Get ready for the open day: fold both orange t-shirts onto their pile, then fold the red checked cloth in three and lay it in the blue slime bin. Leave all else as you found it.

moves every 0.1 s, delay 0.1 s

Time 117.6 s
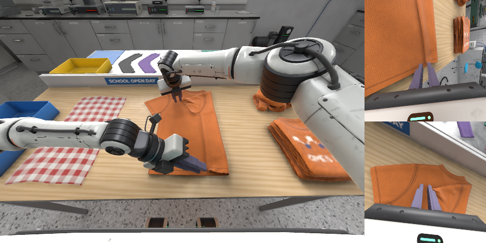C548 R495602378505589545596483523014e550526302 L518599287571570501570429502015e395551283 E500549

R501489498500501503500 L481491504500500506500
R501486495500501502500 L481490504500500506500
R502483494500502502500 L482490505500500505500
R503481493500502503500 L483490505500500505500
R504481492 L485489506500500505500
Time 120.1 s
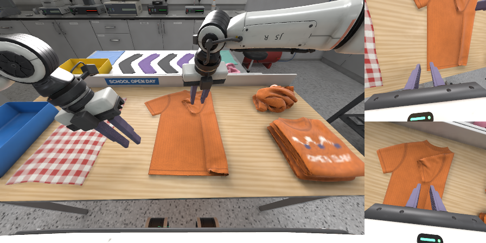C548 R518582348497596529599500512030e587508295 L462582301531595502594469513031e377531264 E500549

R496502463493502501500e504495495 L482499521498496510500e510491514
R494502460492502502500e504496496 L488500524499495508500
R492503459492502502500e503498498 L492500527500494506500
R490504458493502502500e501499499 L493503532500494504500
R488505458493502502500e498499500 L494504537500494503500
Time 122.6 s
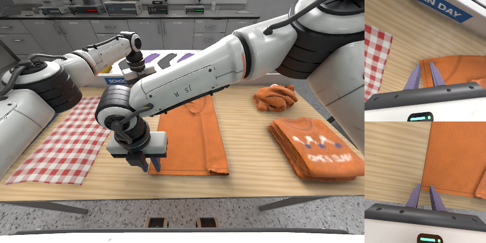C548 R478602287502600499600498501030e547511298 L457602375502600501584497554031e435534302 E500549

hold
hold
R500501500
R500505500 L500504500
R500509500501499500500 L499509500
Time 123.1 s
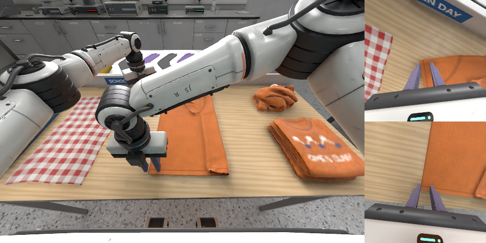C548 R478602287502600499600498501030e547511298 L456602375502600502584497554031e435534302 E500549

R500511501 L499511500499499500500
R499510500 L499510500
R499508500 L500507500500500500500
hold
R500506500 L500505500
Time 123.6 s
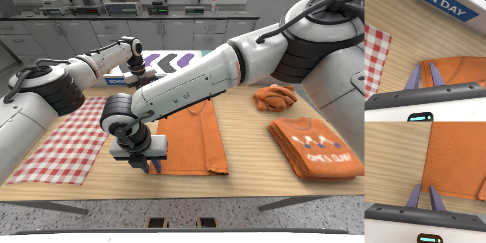C548 R478606288502600501600498502030e546513299 L456606376502600502584498555031e436536302 E500549

R500505500
hold
hold
R499505500500500500497 L500505500500500500497
R499504500 L500504500
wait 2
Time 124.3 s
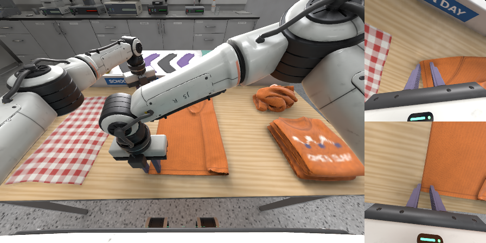C548 R478606288503600501600497502028e546513299 L456605375501600502584498555031e436536302 E500549

R500504500500500500497 L500503500499500499497
R500503500
R500503500500500500497 L500504500500500499497
R500504500
R500504500500500500497 L500504500500500500497
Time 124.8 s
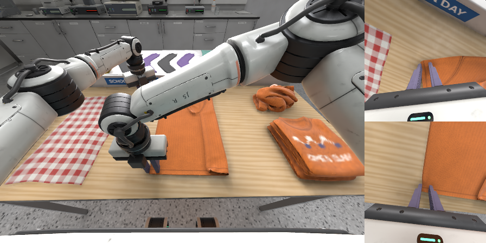C548 R478606288503600501600497502023e546513299 L456605375502600501584497555023e436536302 E500549

hold
R500504500500499500497 L501503500500500500497
L501504500
R500504500500500500497 L500504500500500500497
hold
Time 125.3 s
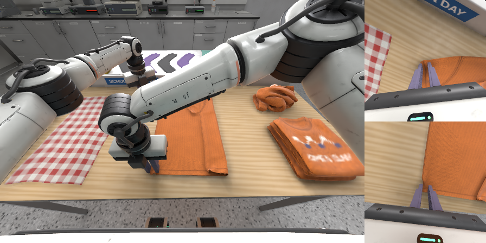C548 R478606288503600501600497503016e546513299 L456605375502600502584497555015e435536302 E500549

R500503500500500500497 L500504500499500500497
hold
R499504500499500500497 L500504500500500499497
hold
R499504500500500501497 L500504500499500500497
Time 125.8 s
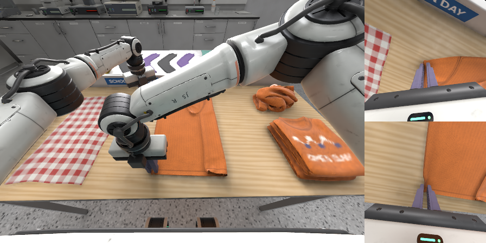C548 R478606288503600500600497502011e546513299 L456605375502600502584497555009e435536302 E500549

R500503500
R500503500500500500497
L499504499500500500500
R500504500
hold
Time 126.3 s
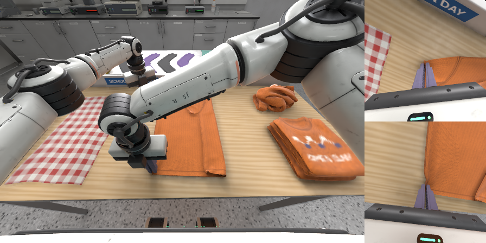C548 R478605287503600501600497502004e546513299 L456605375502600502584497555006e436536302 E500549

hold
R500504500500500500507
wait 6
R500501500500500502506 L501496500501502500506
R501499500499500504500 L502488500502503501500
R502496500499500504500 L504481500502504501500
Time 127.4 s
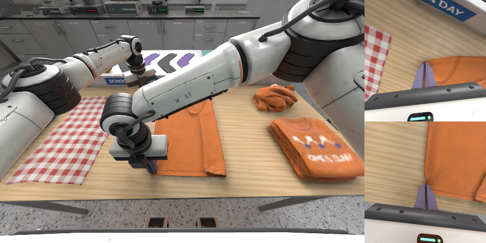C548 R478605287501600501600499502004e547513299 L457604375502600503585497553005e434536301 E500549

R503493500500500504500 L506478500503505501500
R503492500500500505500 L507478500504506501500
R503493499500500506500 L508477500504506501500
R504493500500500506500 L511477500503506501500
R505493500500500506500 L513478500504507501500
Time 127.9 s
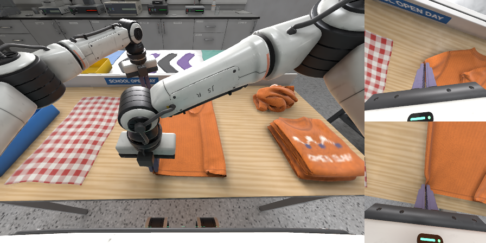C548 R480602287491600500600509502004e555511300 L460592375500600509590496544005e430530301 E500549

R505493500499500506500 L515481500504508502500
R505493500499500507500 L516482501505508502500
R507494500500500507500 L520484501505508501500e503489499
R508495500500500507506 L524485501505508501500
R509495500499500508500 L529487500505509502500
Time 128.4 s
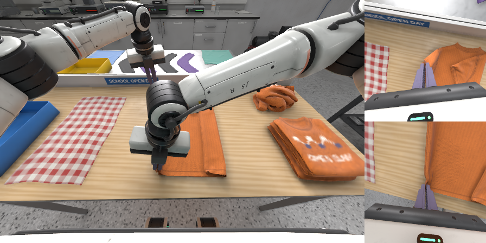C548 R483598287478598500598522502004e568511300 L470581376499598518595495530005e430524300 E500549

R510496500499500508500 L532489501506509502500
R511496499500500508500 L535491501506509502500
R512497499500500508500 L535493501506509502500
R512498500499500508500 L535497501506509502506
R511499500499500508500 L534501502505509502500e521497500
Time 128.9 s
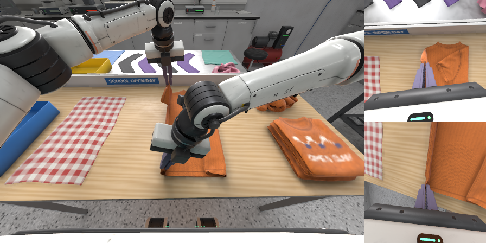C548 R489595287463593499593537502004e584514298 L488576376499596529599498512005e439521301 E500549

R511500500500501509500 L533506501505509503500
R511501499500501510500e534510487 L533509501505509504500
R511502499500500511500 L532513501504510504500
R511504500500500511500 L529514501504509504500
R510505500500500510500 L526515501504508503500
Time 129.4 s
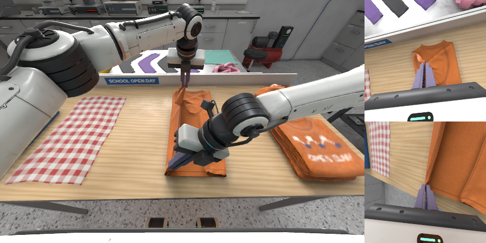C548 R495596287446584499584554501004e603520292 L506580377498593537600504494005e452522301 E500549

R509505500500500510500 L523515501504508503500
R508505500500500510500 L520516501504508503500
R507505499500500509500 L519518501504508503500
R506505499500500508500 L516518501504507503500
R505505500499500508500 L514519501504507503500
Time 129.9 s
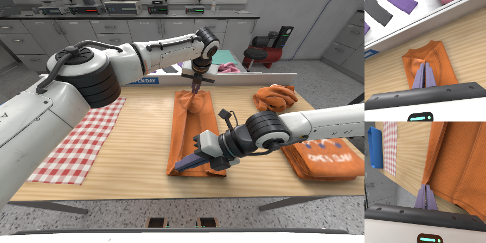C548 R500598287431573499572569501004e618531282 L518590378498590544597512480005e461528300 E500549

R505506500499500508500 L512519500503506503500
R505506500500500507500 L510518500502505502500
R504505500500500506500 L509516500502505502500
R503504500500500505500 L507514501502505502500
Re504504495 L505509501502503501500e503501499
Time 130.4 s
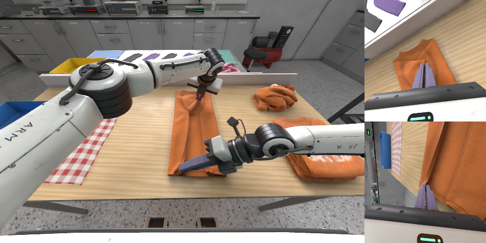C548 R502601287422563498563578501004e625537274 L524599378499587549594518471005e466534299 E500549

R500501500 L501503500
hold
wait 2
R500500500500500500511 L500500500500500500513
hold
hold
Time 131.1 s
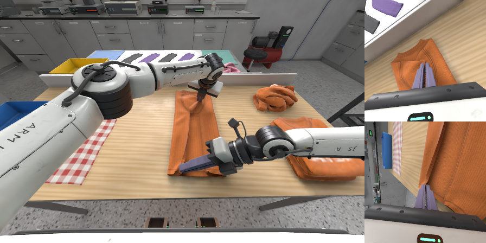C548 R502602287421562498562579501004e626538273 L525601378499587550593519469005e467534299 E500549

hold
hold
R501501500
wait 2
L501500500
R504500500499501499500 L506500497501500498500
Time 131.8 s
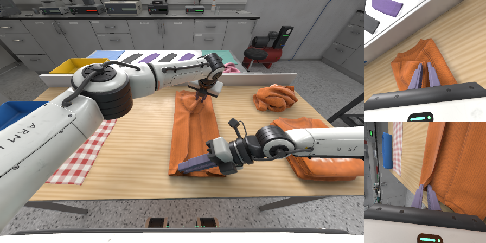C548 R502602287421561498561579501014e626538273 L525601378499587550593519469018e467534299 E500549

R507499500499502498500 L513500493502499495500
R509499499499502497500 L518500490503499494500
R510499499498502496500 L520500488503500493500
R512498500497503496500 L514499488502501494500
R513498501497503495500 L507496488501502495500
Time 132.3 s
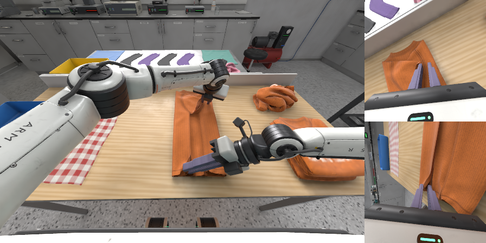C548 R507601287424565499565576496014e628537270 L533601373507584554595511471018e465534299 E500549

R513499500497503495500 L498487488499503498500
R513498500498504495500 L490479489496504501500
R514496500497504495500 L484473489495506503500
R514494500497504494500e503489494 L480472488494506503500e479480502
R513491500497504494500e503488494 L479478486494506503500e478482501
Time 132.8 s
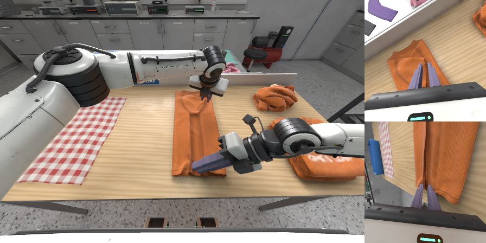C548 R515600287431572501572569487015e631534265 L529591367512586549592509463018e455528301 E500549

R513489500497504494500e504490493 L479487484494506503500
R513489500496504494500e502491495 L479492483494506503500
R513488500496504494500 L478493483494506503500
R513488501497504494500 L477494482494506504500
R514489500497504494500 L476495481494506504500
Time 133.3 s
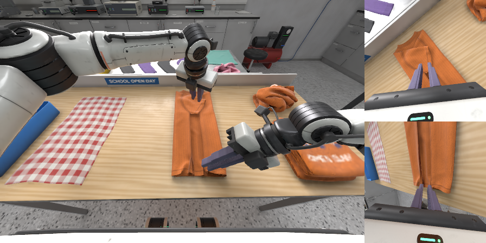C548 R522593287440580502578559477015e633529262 L517584358512592538587509451018e442522301 E500549

R514490500496504494500 L476495480494506503500
R514492500496504495500 L475496480494506503500
R513493501497504495500 L475497480494506503500
R513493500497504495500 L476497480495505503500
R512494500497503495500 L477498481495504503500e480495494
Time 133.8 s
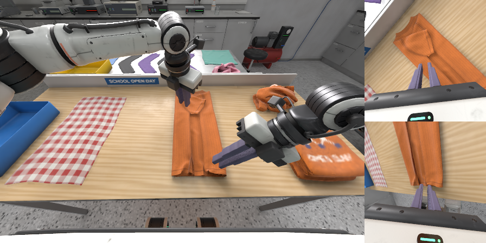C548 R530588287449586501581549468015e634526259 L503582346511596527580508440018e428520299 E500549

R512494500498503495500 L478498482495504502500
R511495500498503496500 L479499483496504502500
R510496500498502496500 L480499484496504502500
R509497500498502496500 L483500486496504502500
R507497501498502497500 L486500488497503502500
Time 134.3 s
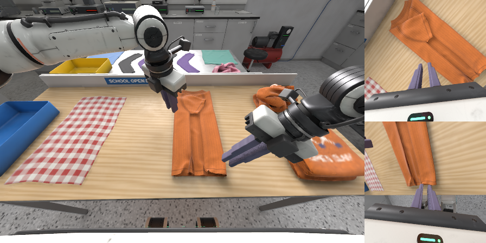C548 R536585287456590500583541461015e635524257 L492580337509598519575506434018e417519296 E500549

R504498501 L492500492
L497500498
hold
hold
R501502499499503499524e500495499 L500501494499502501521
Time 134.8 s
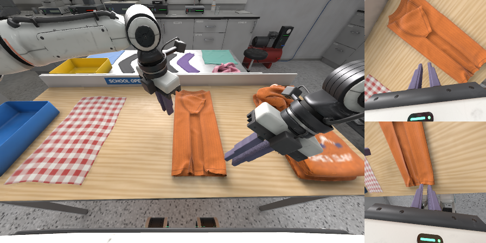C548 R537584288457591499583539460015e634523257 L489580334508598518573506432018e414519294 E500549

R503504499498506498500e501497499 L500502489499505501500
R504504500498508498500e502501498 L501503486500506501500
R504505500498510498500e502500497 L501503484500506501500
R504505500498511498500 L500504483499507501500
R504506500498511497500 L500504482499508501500
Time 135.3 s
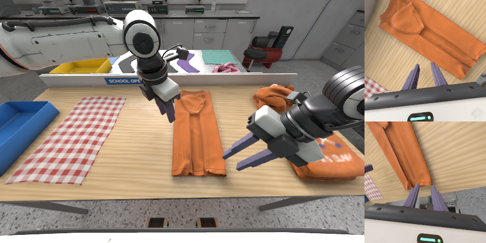C548 R539587287461592502577534447039e635523256 L489582327508598516566507425039e412519294 E500549

R504507500497512497500 L501505480499509501500
R503507500497513497500 L502506478499510501500
R502507500497514497500 L503507478499510502500e500499500
R501507500496514497500 L502507478499510502500e501498500
R500507500496515497500 L503507477499510502500
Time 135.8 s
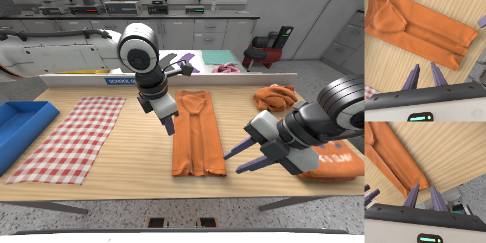C548 R541591287467594506563527427039e634522257 L490585316508599513551507414039e411520293 E500549

R500507500497515496500 L503509477499511502500
R499507500497515496500 L503509477499511502500
R497507500496515497500 L503509478499511501500
R496507500496515497500 L505509479498511501500
R496507500497515497500e487490516 L506510479498510502500
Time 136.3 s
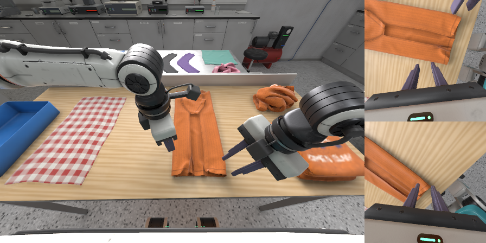C548 R540595287475597507541517411039e630519264 L492590303507599510532507406039e412521294 E500549

R495506500497514497500 L507510480499510502500
R494505500497513497500 L507510481499510501500
R494505501497512497500 L508510483499509501500
R494505501497512497500 L508510485499508501500
R494505500498511498500 L508509487500507501500
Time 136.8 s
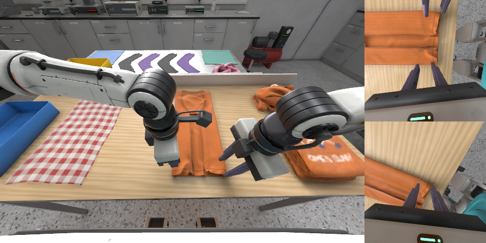C548 R537598288483598507517510402039e622515274 L496596293506600507514506401039e417523297 E500549

R493504500498509498500 L508508488500507501500
R494504500498508498500 L507507489499506501500
R495503500498507499500 L506506491499505501500e509500503
R497502500499504500500 L504503495e506497501
L501501498500501500500
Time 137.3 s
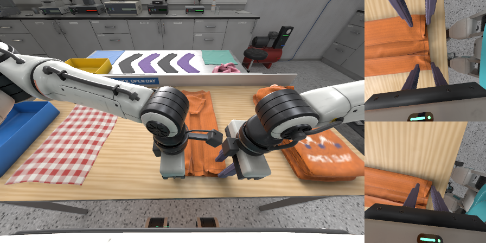C548 R534600287488599505502506400039e615513281 L500600287505600506503506400039e424525299 E500549

hold
hold
hold
R500504499 L501504500
R499508499 L501508500
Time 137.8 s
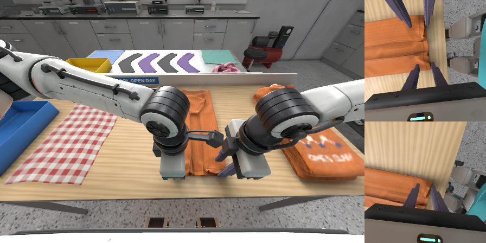C548 R534600288488599506501506400039e615513281 L500599287505600506502506400039e424524299 E500549

R498511499 L500510499
R499511499 L500511498500500499500
R499510499 L500511498
R499509499 L500509499
R499508500500500500500 L500507500
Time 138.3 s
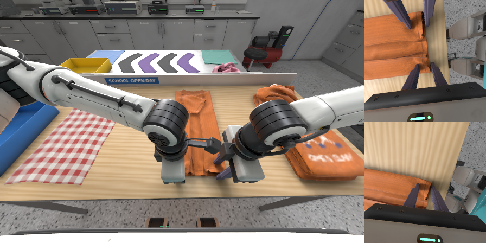C548 R533605287488599506501506400039e613516283 L500605286506600506502506400039e424527299 E500549

R500507499 L500504500500500500500
R500505499
L500503500
R500504499
L500502500
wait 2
R500503499500500500497 L500502499500500500497
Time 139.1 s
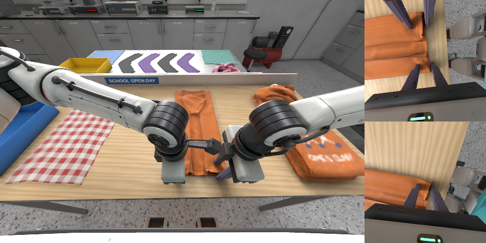C548 R533605287488599506501506400039e613516283 L501605286506600507502507400039e424527299 E500549

hold
R500504499
L500503500499500500497
R500504500499500500497
L499503499499500500497
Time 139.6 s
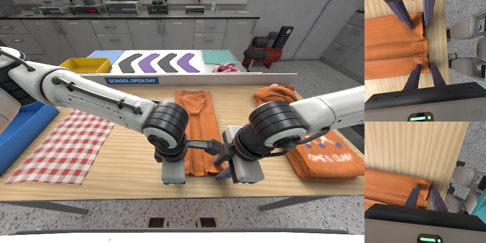C548 R533605287488599507502507400033e613516284 L501605286506600507502507400033e424527299 E500549

R500503500500500501497
L500503499499500501497
R500504499499500500497
L499503499499500500497
R500504499499500500497
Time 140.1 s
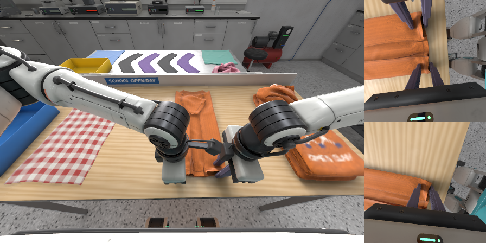C548 R533605287488599507502507400028e613516283 L501605287505600507502507400026e425527300 E500549

L500503498499500500497
R501503498499500500497
L499503499498500500497
R501504498499500500497
L499503498499500501497
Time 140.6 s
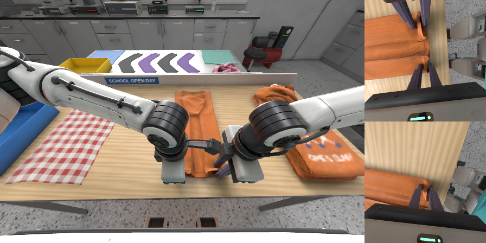C548 R533605287488599507502507400021e613516283 L501605287506600507502507400021e424527299 E500549

R501504498499500500497
L499503499499500500497
R500504498499500500497
L500503498499500500497
R501504498498500500497
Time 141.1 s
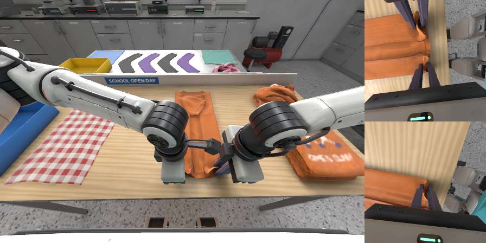C548 R533605288488599508501508400016e613516283 L501605287506600507502507400014e424527299 E500549

L499503499499500501497
R501504498499500500497 L499503499
L499503499499500500497
R501505498498500500497
hold
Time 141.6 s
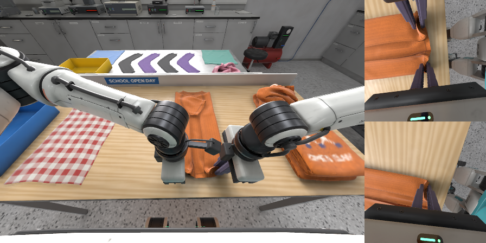C548 R533605288488599507502508400011e613516283 L501605287506600507502507400010e424527299 E500549

R501504497
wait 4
R501504498499500500496 L499504498499500501497
L499504498499500501497
hold
R501505497499500500497
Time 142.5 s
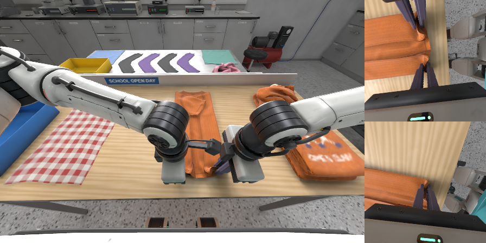C548 R533605288487599507502507400008e613516283 L501605287506600507502507400011e425527299 E500549

hold
L499504499499500500497
hold
R501505498498500499497 L499504498
R501505498498500499504
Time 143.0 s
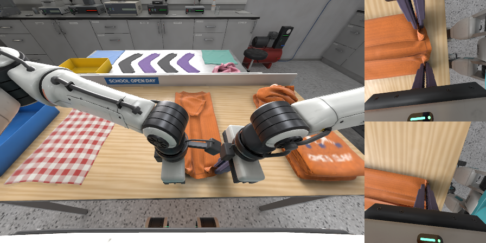C548 R533604288487599508502508400005e614516283 L501605287506600508502507400006e424527299 E500549

L499504498498500501497
L499504498498500501504
hold
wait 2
L499504499
R501501497 L499500499
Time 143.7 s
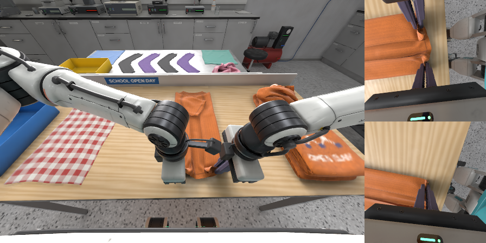C548 R533604288488599507502507400005e613516283 L501605286506600507502507400005e424527299 E500549

R501494497 L499493499
R501485498 L499484499
R501477499499501500500 L499477500
R501475499 L499475500
R501475500499500500500 L500474500
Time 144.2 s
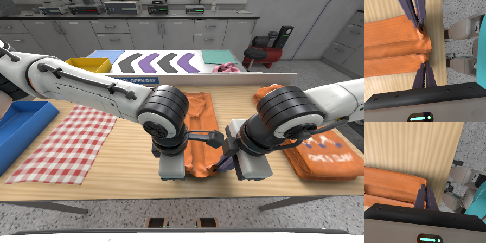C548 R533597287488599506501506400005e614513281 L500597286505600506502506400005e424524299 E500549

R501477500e503487492 L500476500
R501481500 L500480500
R501487500 L500487500
L500495500500500501500
hold
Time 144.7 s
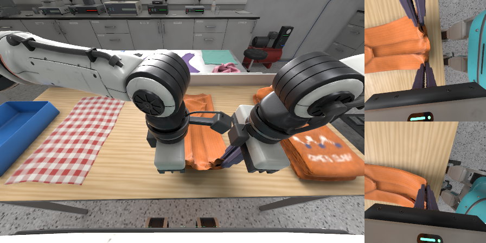C548 R534587286488599505501505400005e616508277 L500587286505600506503506400005e423518297 E500549

hold
R500500500
hold
R500495500 L500496500
R500487500499500500500 L500488500499500500500
R500479499 L500479500
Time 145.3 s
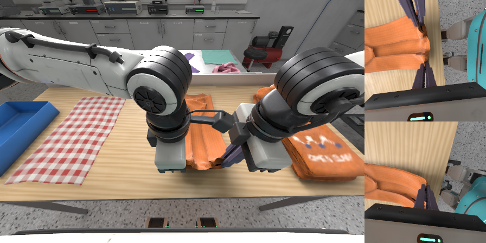C548 R534585286488599505501505400005e616508277 L500585286505600506502506400005e423518297 E500549

R501474499499500500500 L499473499499500500500
R501470499 L500469499498500500500e498484495
R501467500498500500500 L500467499e499483495
R501465500 L500466499498501500500e500484495
R500464499498499500500 L499465499
